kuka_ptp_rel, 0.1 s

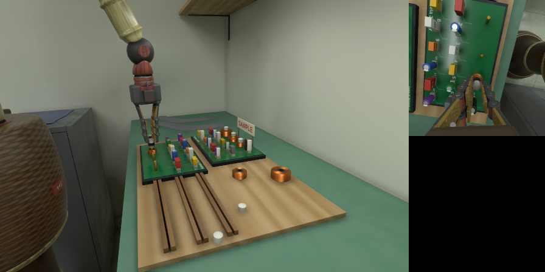R joints -20 11 38 107 0 24 91, 453 153 90, 0 0 -100, -95 -31 0, 15. Torso joints 263. Camera 511 -603 325, 16 94 -31, 98 -18 -4

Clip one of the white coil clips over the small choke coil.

PTP_REL {A1 -0.17, A2 0.06, A3 0.09, A4 0.03, A5 -0.71, A6 -0.15, A7 0.79}
GRIP(0.4)
